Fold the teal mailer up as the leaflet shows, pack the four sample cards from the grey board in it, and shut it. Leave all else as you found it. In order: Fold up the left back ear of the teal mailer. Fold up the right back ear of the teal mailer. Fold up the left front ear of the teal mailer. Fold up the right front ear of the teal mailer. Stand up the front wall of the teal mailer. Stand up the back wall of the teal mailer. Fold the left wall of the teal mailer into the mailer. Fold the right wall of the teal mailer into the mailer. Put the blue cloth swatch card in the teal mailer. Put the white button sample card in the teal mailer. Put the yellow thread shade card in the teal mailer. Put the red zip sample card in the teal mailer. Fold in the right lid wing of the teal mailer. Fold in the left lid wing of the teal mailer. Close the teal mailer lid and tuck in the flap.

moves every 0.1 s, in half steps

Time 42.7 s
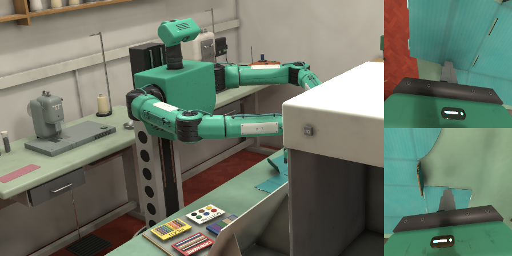C519 R579699671499600500437499423000e485643676 L627712757501600500428501431000e615645849

R521506493500536500500
R521506493499532499500
R524498504499518499500
R524490518500506500500
R530482527
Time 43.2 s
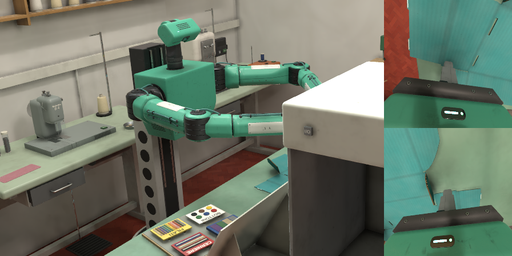C519 R586699673499600500423499436000e492644681 L627712757501600500428501431000e615645849

R537478531
R541486535
R541498538e550498543
R538512535e550502546
R534520531
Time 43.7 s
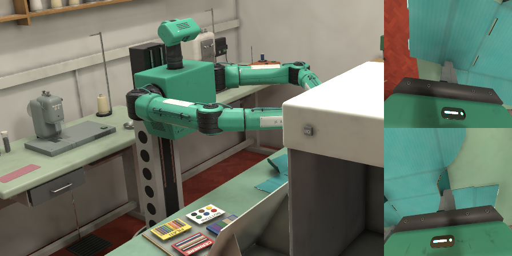C519 R597697681499600500423499436000e504642692 L627712757501600500428501431000e615645849

R529528528
R523532522
R517536517
R511536511
R506530508
